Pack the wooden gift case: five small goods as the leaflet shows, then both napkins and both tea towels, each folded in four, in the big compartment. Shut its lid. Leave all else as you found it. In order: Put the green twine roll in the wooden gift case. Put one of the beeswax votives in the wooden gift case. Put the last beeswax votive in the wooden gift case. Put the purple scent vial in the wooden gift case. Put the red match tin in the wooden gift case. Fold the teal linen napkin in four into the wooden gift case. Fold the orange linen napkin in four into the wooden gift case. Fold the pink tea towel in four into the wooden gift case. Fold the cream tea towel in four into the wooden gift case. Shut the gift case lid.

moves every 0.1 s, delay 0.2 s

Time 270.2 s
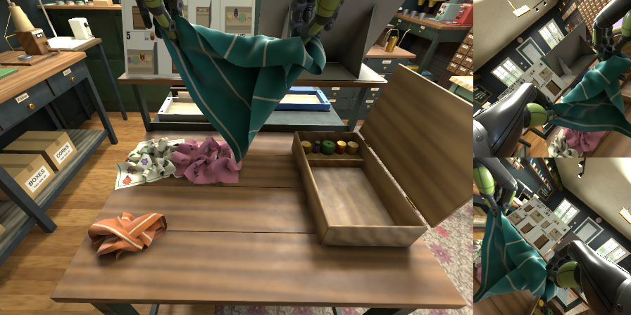C540 R530517345487591540470458586000t515544624i521555625m503551624r487549622l472551609e612520285 L480517346513594532467534412000t513452624i522445627m502451626r487453622l472451609e407521290 E500540

Rt500471501i500521500m500521501r501520499
Rt500484500i500510500m500513500l502509499
Rm500506500
hold
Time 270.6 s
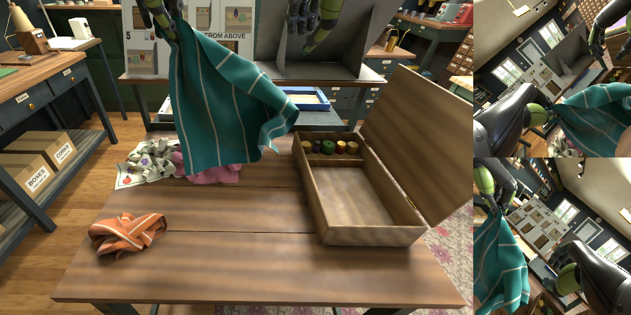C540 R530517345487591540470458586036t515522624i521574625m504571625r487575623l471575610e612520285 L480517346513594532467534412000t513452624i522445627m502451626r487453622l472451609e407521290 E500540

hold
hold
hold
hold
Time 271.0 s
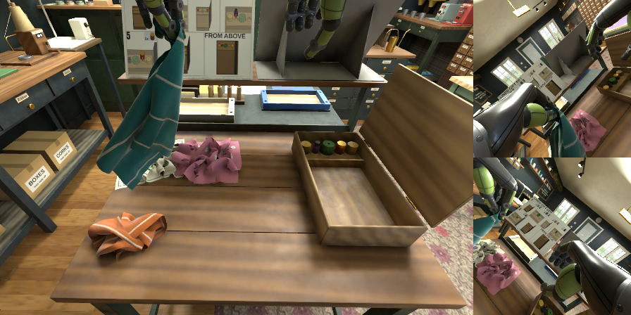C540 R530517345487591540470458586046t515516624i521577625m504577625r488577622l473579610e612520285 L480517346513594532467534412000t513452624i522445627m502451626r487453622l472451609e407521290 E500540

hold
hold
hold
hold
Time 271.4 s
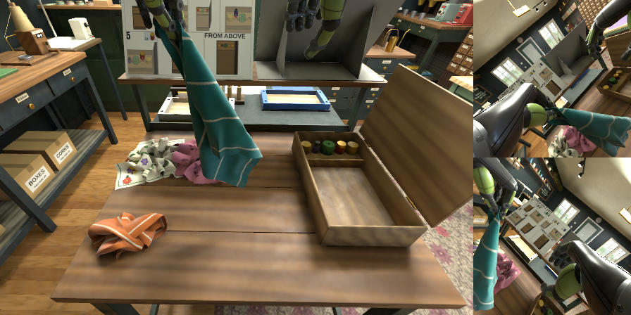C540 R530517345487591540470458586046t515516624i521577625m504577625r488577622l473579610e612520285 L480517346513594532467534412000t513452624i522445627m502451626r487453622l472451609e407521290 E500540

hold
hold
hold
hold
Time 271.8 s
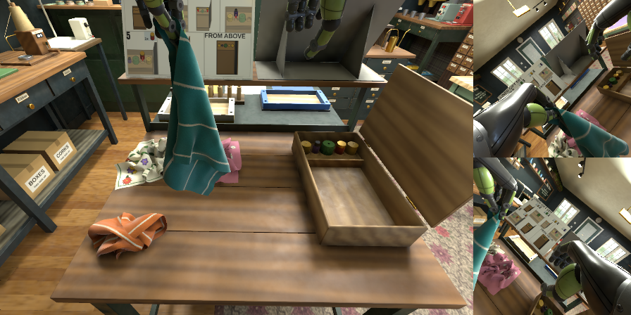C540 R530517345487591540470458586046t515516624i521577625m504577625r488577622l473579610e612520285 L480517346513594532467534412000t513452624i522445627m502451626r487453622l472451609e407521290 E500540

hold
hold
R507504497497500503500
R513508496495500506500
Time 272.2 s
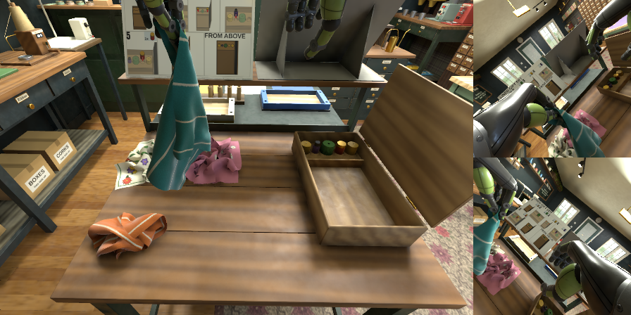C540 R530517345487591540470458586046t515516624i521577625m504577625r488577622l473579610e612520285 L480517346513594532467534412000t513452624i522445627m502451626r487453622l472451609e407521290 E500540

R518512495492501509500
R519516495490501511500
R514520495492502513500
R507523495494503514500
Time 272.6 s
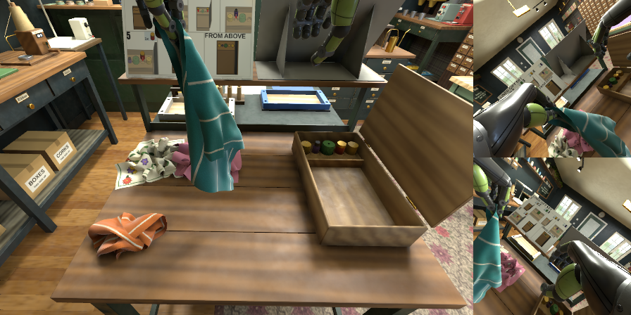C540 R534519344480592534474462589046t515516624i521577625m504577625r488577622l473579610e616524283 L480517346513594532467534412000t513452624i522445627m502451626r487453622l472451609e407521290 E500540

R502524496495504515500e507513498
R500525497495504515500e506512498 Le492501494
R499526497496504515500e505513499
R498527497496504515500
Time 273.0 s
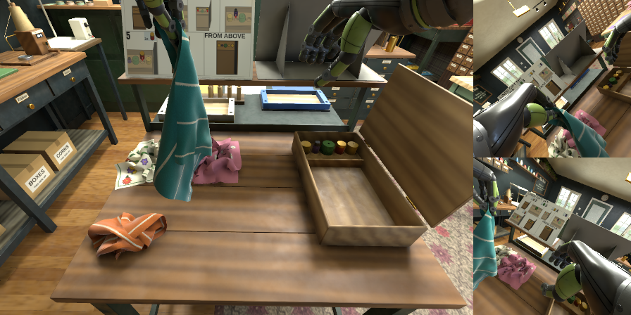C540 R536528342462589526485467593046t515516624i521577625m504577625r488577622l473579610e623532279 L480517346513594532467534412000t513452624i522445627m502451626r487453622l472451609e407521290 E500540

R498527497496504516500
R499527497495504516500
R499527497495504515500
R498527497496504515500
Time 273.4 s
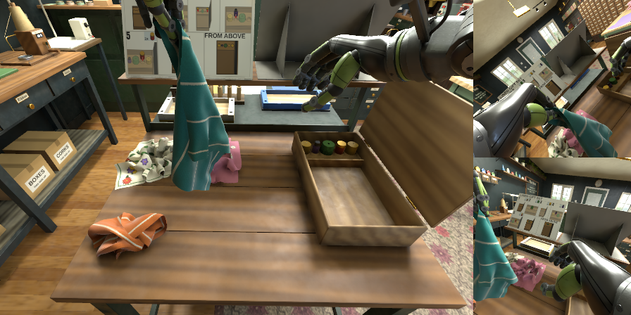C540 R534539341445580523498471596046t515516624i521577625m504577625r488577622l473579610e628541275 L480517346513594532467534412000t513452624i522445627m502451626r487453622l472451609e407520289 E500540

R498527497496503515500
R498527497496503515500
R499527497496504515500
R498527497496504515500
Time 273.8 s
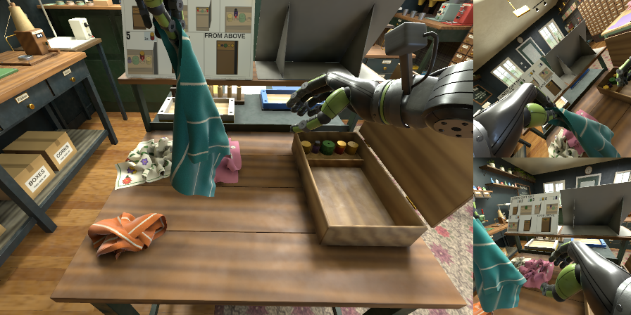C540 R532550340429567522509478597046t515516624i521577625m504577625r488577622l473579610e632549271 L480517346513594532467534412000t513452624i522445627m502451626r487453622l472451609e407520289 E500540

R498527497496504516500
R498527496495504516500e498516503
R498527496495504515500
R497526497496504515500
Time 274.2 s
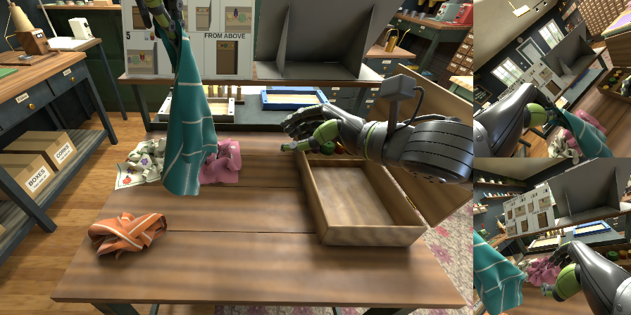C540 R530560339417551523519487597046t515516624i521577625m504577625r488577622l473579610e633557268 L480517346513594532467534412000t513452624i522445627m502451626r487453622l472451609e407520289 E500540

R498522498497503512500
R499516497498502509500
R500508498499501505500
hold
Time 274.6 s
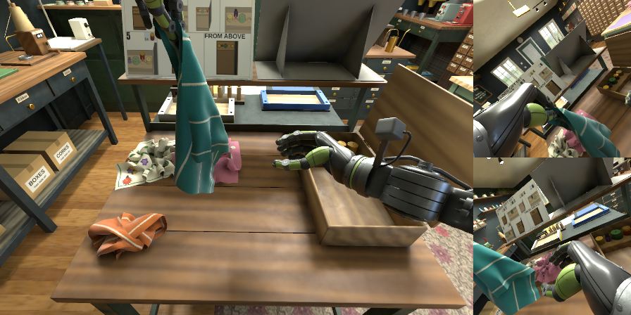C540 R528570338409534525526498597046t515516624i521577625m504577625r488577622l473579610e634565266 L480517346513594532467534412000t513452624i522445627m502451626r487453622l472451609e407520289 E500540

R502501499
hold
hold
hold
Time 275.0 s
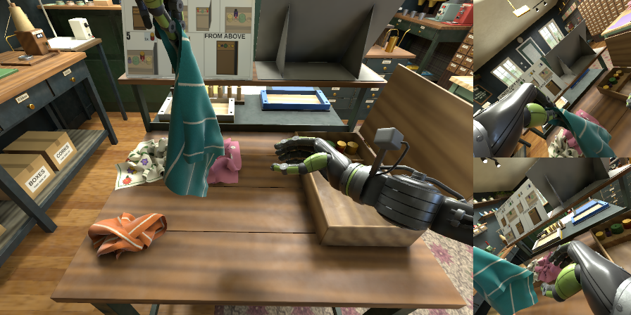C540 R527572338408530525527500596046t515516624i521577625m504577625r488577622l473579610e634567265 L480517346513594532467534412000t513452624i522445627m502451626r487453622l472451609e407520289 E500540

R502501500
hold
hold
hold
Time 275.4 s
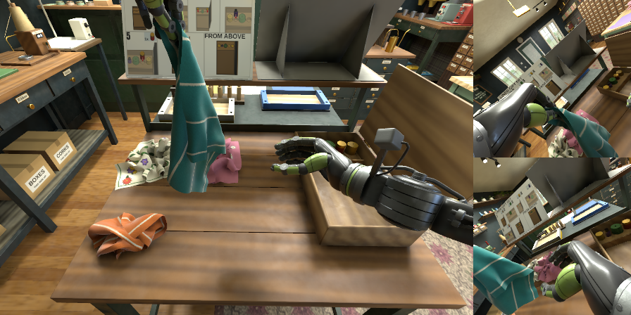C540 R527572338408531525527500596046t515516624i521577625m504577625r488577622l473579610e634567265 L480517346513594532467534412000t513452624i522445627m502451626r487453622l472451609e407520289 E500540

hold
hold
hold
hold
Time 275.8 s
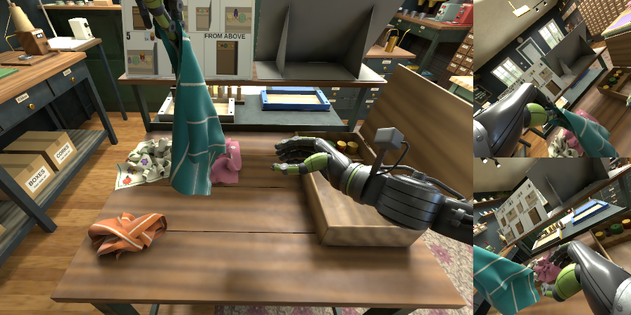C540 R527572338408531525527500596046t515516624i521577625m504577625r488577622l473579610e634567265 L480517346513594532467534412000t513452624i522445627m502451626r487453622l472451609e407520289 E500540

hold
hold
hold
hold
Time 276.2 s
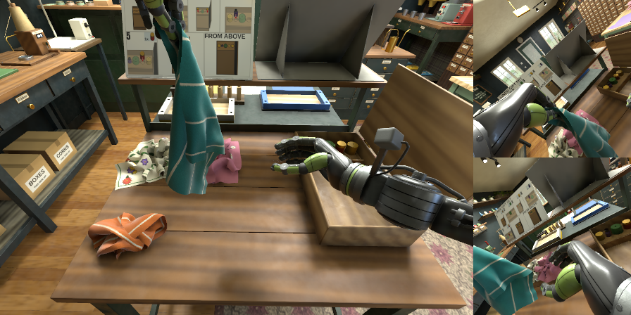C540 R527572338408531525527500596046t515516624i521577625m504577625r488577622l473579610e634567265 L480517346513594532467534412000t513452624i522445627m502451626r487453622l472451609e407520289 E500540

hold
hold
hold
hold
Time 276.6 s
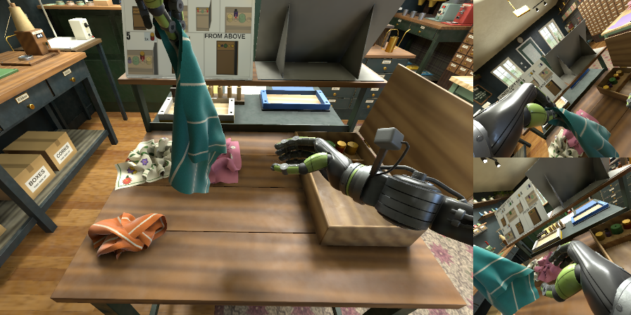C540 R527572338408531525527500596046t515516624i521577625m504577625r488577622l473579610e634567265 L480517346513594532467534412000t513452624i522445627m502451626r487453622l472451609e407520289 E500540

hold
hold
hold
hold
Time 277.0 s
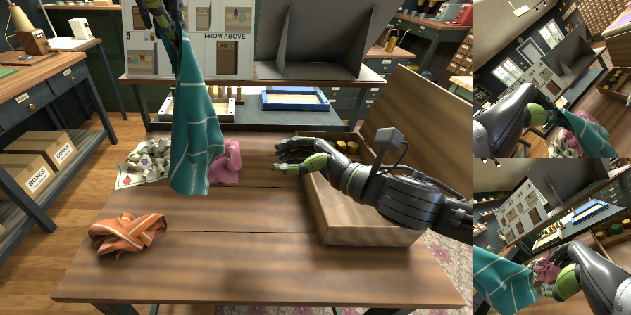C540 R527572338408531525527500596046t515516624i521577625m504577625r488577622l473579610e634567265 L480517346513594532467534412000t513452624i522445627m502451626r487453622l472451609e407520289 E500540

hold
hold
hold
hold
hold
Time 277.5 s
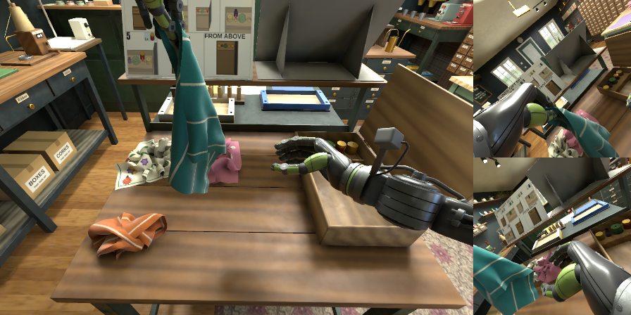C540 R527572338408531525527500596046t515516624i521577625m504577625r488577622l473579610e634567265 L480517346513594532467534412000t513452624i522445627m502451626r487453622l472451609e407520289 E500540

hold
hold
hold
hold
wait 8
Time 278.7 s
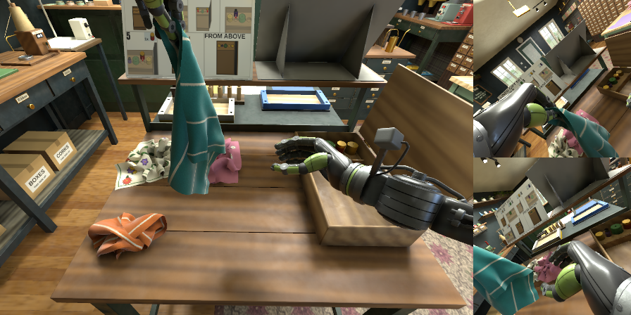C540 R527572338408531525527500596046t515516624i521577625m504577625r488577622l473579610e634567265 L480517346513594532467534412000t513452624i522445627m502451626r487453622l472451609e407520289 E500540

hold
hold
hold
hold
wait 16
